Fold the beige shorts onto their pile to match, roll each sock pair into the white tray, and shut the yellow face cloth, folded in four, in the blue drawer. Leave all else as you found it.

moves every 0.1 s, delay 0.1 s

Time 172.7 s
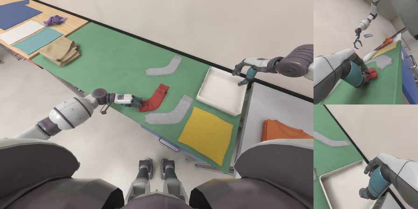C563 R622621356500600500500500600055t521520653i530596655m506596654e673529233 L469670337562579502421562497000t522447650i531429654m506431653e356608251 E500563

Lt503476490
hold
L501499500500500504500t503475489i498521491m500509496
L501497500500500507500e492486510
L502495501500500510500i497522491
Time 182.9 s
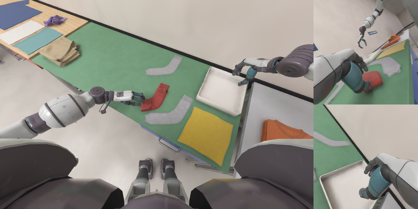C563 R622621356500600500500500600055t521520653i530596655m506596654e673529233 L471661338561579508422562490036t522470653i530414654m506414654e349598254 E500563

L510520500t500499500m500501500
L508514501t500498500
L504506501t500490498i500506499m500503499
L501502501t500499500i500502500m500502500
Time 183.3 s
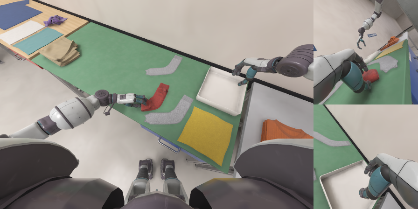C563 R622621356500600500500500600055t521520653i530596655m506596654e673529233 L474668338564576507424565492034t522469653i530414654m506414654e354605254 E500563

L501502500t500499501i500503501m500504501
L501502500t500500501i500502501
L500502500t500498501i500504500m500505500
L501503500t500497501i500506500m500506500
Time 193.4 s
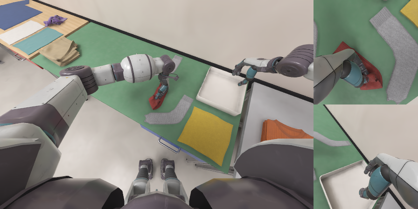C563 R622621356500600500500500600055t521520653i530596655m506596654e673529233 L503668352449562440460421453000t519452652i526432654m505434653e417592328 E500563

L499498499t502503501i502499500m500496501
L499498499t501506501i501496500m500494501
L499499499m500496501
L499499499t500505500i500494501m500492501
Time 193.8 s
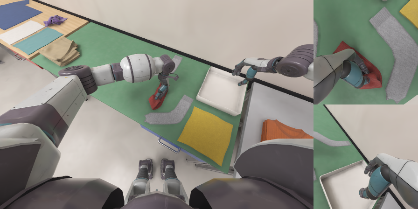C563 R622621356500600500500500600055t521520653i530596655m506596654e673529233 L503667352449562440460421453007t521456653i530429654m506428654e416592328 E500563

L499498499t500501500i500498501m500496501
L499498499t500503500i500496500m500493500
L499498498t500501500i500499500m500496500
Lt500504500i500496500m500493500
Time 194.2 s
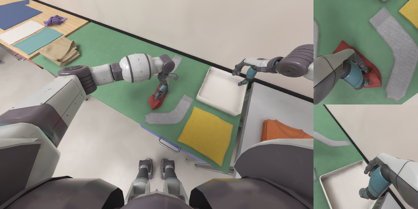C563 R622621356500600500500500600055t521520653i530596655m506596654e673529233 L502666351449562440460421453016t521460653i530424655m506423655e415592328 E500563

L500498500t500502500i500499500m500496501
L506494508t500505500i500496500m500494501
L512489514t500502500i500499500m500496501
L511486513502500498500t500504500i500496500m500494500
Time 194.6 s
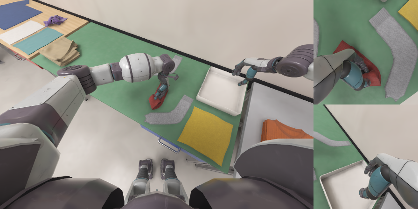C563 R622621356500600500500500600055t521520653i530596655m506596654e674529233 L503665352449562440460421453024t521463653i530421655m506417655e416591329 E500563

L505486506505499496500t500506500i500493500
L500485501508499493500t500510500i500490500m500495499
L498484499510500492500t500510500i500490500m500494500
L498483498511500491500
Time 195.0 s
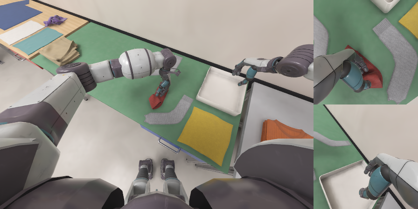C563 R622621356500600500500500600055t521520653i530596655m506596654e673529233 L506660355453568444456427448038t521470653i530413655m506411655e414589329 E500563

L499484499511500490500
L499486499511500490500e471495490
L499488498512500490500e472496489
L498490498512500489500
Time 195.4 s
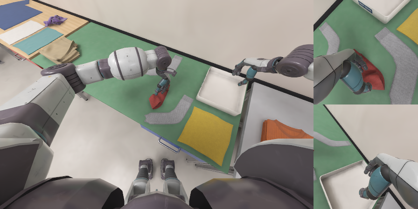C563 R622621356500600500500500600055t521520653i530596655m506596654e673529233 L506654355463582456447443437050t521477653i530407655m506407655e403587326 E500563

L497494496512502488500
L496496496511504488500
L496497494511506488500
L494498493511506488500
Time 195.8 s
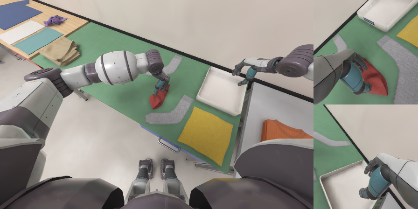C563 R622621356500600500500500600055t521520653i530596655m506596654e674529233 L506651355477593473438464431050t521477653i530407655m506406655e391588319 E500563

L493499491511506488500
L491499490510506488500
L490499489509506489500
L490500489509506489500
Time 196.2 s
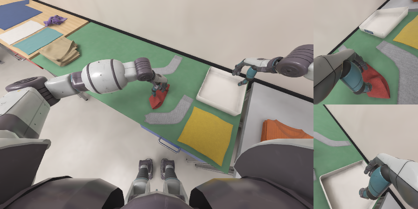C563 R622621356500600500500500600055t521520653i530596655m506596654e673529233 L503650352491599490427487433050t521477653i530407655m506406655e378590309 E500563

L490500489509506490500
L490501488508505491500
L491500489507504491500
L492501491506504492500
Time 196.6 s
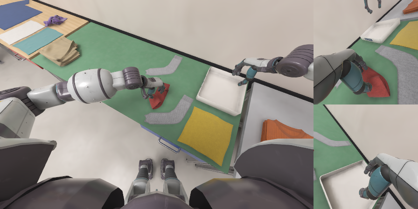C563 R622621356500600500500500600055t521520653i530596655m506596654e673529233 L500649348505600503421506439050t521477653i530407655m506406655e367590297 E500563

L493501493506503494500
L495501496503502496500
L499501498501501498500
hold
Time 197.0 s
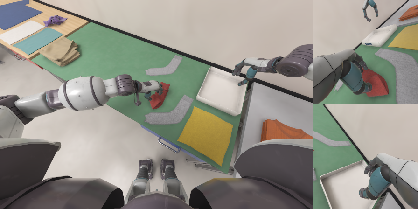C563 R622621356500600500500500600055t521520653i530596655m506596654e674529233 L498650346514598510420517443050t521477653i530407655m506406655e361590289 E500563

hold
L497501498501500498500e495496496
L493501496502501496500t501504500i500496500m500497500e490495490
L490501495503502494500t501508500i500493500m500493500
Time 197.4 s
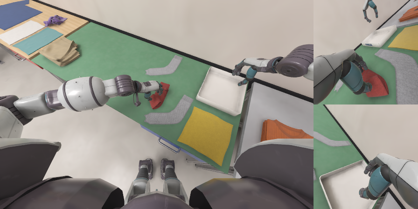C563 R622621356500600500500500600055t521520653i530596655m506596654e673529233 L497650345516598511420519444050t521477653i530407655m506406655e359590288 E500563

L491502494504502493500i500493500m500493500
L491503494505502492500t500505500
L492504494505503492500
L493506496506503491500
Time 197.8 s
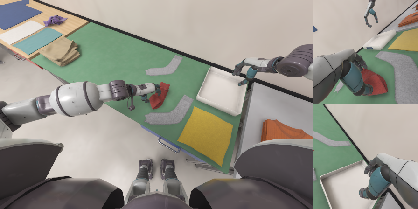C563 R622621356500600500500500600055t521520653i530596655m506596654e674529233 L494650343525596515420529447065t522484653i530399655m506399655e354588280 E500563

L494508496506503491500
L494510497505503490500
L495510498506502490500
L496511499506502490500
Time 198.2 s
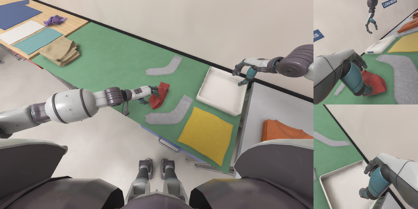C563 R622621356500600500500500600055t521520653i530596655m506596654e673529233 L492653342538590522423544454066t521485653i530399655m506399655e350589272 E500563

L497512498506503490500
L498512499506503491500
L498514499505502492500
L500514501504502493500
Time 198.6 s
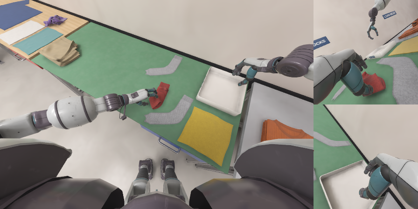C563 R622621356500600500500500600055t521520653i530596655m506596654e673529233 L491657341551582527428558461066t521485653i530399655m506399655e350593266 E500563

L502515502502501495500
L506516503501501497500
L508517503t500497500i500502500m500502500
L506512503t500496500m500501500
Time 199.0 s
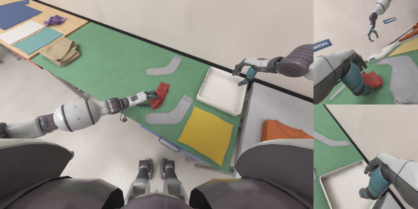C563 R622621356500600500500500600055t521520653i530596655m506596654e674529233 L492663342558576529432564465066t521485653i530399655m506399655e352598264 E500563

L503506501t500490499i500505499m500503499
L500503500t500498500i500502500m500503500
L500502500t500498500i500504500m500505500
L500502500t500499500i500505500m500505500
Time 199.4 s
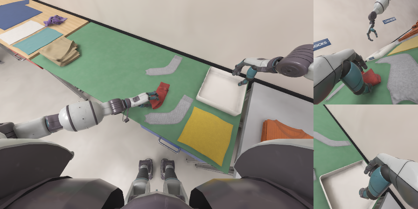C563 R622621356500600500500500600055t521520653i530596655m506596654e673529233 L494666343558576529432565465055t522478653i530403654m506402654e354600265 E500563

L501502500t500498500i500502500m500501500
L501503500t501487498i500508499m500504499
L500503501t501481497i499512498m500506498
L500502500t502474494i499517497m500510498
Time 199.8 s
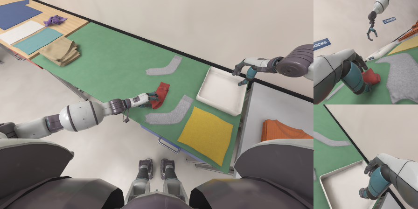C563 R622621356500600500500500600055t521520653i530596655m506596654e673529233 L494667343558576529432564465047t522474653i530408654m506406654e355600265 E500563

L500502500t501478494i500515497m500510498
Lt498512503i501495502m500499502
L500502500t498516505i500493503m500499502
L501502500t499512504i500497502m500502501
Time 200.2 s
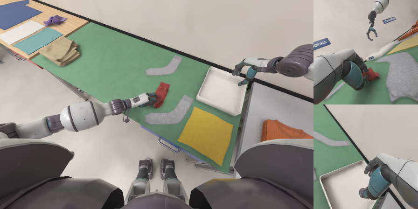C563 R622621356500600500500500600055t521520653i530596655m506596654e673529233 L494668343558576529432565465013t523453649i530422652m506416653e355601265 E500563

L501502500t500500501i500503500m500504500
L500502501t500497501i500505500m500504500
L500502501t500496500i500504500m500504500
L500502500t500496500i500504500m500504500
